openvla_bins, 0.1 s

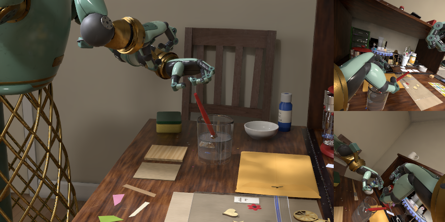R 0 -107 997, 39 60 70, 57 -75 32, 17, tips 13 19 90, 14 60 91, 5 37 62. L 57 -53 1057, 6 64 -77, -96 24 13, 19, tips 14 -18 90, 14 -61 91, 5 -37 62. Camera 397, 0 -96 -27

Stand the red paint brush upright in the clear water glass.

128 128 128 128 128 128 55 128 128 128 128 128 128 128 128 128 120 117 130 128 128 128 59 128 128 128 128 128 128 128 128 128
